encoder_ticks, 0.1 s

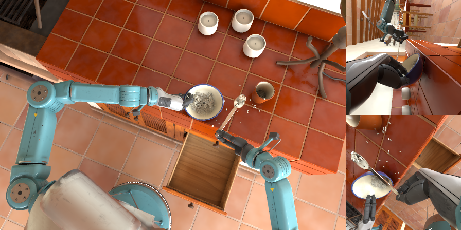R joints 73 76 -47 110 -61 66 -55, 525 -241 964, 22 97 -8, 12 -11 -99, 0, tips 15 36 125, 23 49 125, 4 49 125. L joints 105 25 -86 99 66 -29 -23, 611 -77 955, 68 -31 -67, 17 95 -26, 0, tips 16 -42 124, 23 -55 124, 4 -56 125. Torso joints 156. Camera 305 -156 1857, 24 10 -97, 37 -93 -1
2881,2917,1519,3300,1355,2796,1426,0,15,36,125,23,49,125,4,49,125,3244,2332,1074,3175,2800,1719,1786,0,16,-42,124,23,-55,124,4,-56,125,156

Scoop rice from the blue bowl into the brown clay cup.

2895,2900,1514,3282,1312,2784,1484,0,17,61,115,19,33,118,5,41,120,3244,2332,1075,3176,2798,1720,1787,0,23,-69,110,19,-36,114,5,-43,117,156
